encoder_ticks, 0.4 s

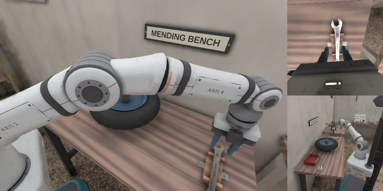R joints 30 57 45 0 78 124, 689 -364 110, 0 0 -100, 44 -90 -1, 42. Torso joints 401. Base. Camera 302 -420 507, 50 65 -58, 81 -58 4
2391,2701,2557,2050,2937,3455,42,401,0,0,2048

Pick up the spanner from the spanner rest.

2397,2738,2533,2051,2917,3486,42,401,0,0,2048
